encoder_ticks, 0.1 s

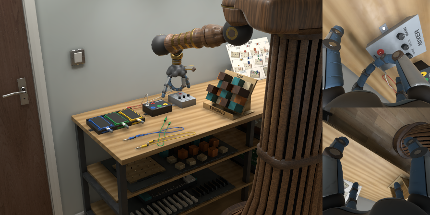R joints 101 83 -89 134 85 -96 -57, 411 -497 283, 0 0 -100, 0 100 0, 195, tips 0 -110 179, 109 0 179, 0 109 179, -109 0 179. L joints 33 74 -100 71 78 -76 65, 789 209 58, -1 1 -100, -92 -40 1, 3, tips 0 7 160, 120 0 175, 1 -16 162, -119 0 176. Torso joints 406. Base. Camera -1331 1165 938, 85 -34 -39, -38 -93 -1
3192,2988,1039,3571,3021,956,1400,195,0,-110,179,109,0,179,0,109,179,-109,0,179,2420,2892,909,2854,2934,1179,2784,3,0,7,160,120,0,175,1,-16,162,-119,0,176,406,0,0,2048

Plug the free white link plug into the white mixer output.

3192,2988,1040,3571,3022,955,1399,195,0,-110,179,109,0,179,0,109,179,-109,0,179,2377,2900,906,2813,2946,1163,2871,0,0,1,156,115,0,177,0,-3,153,-115,0,177,405,0,0,2048
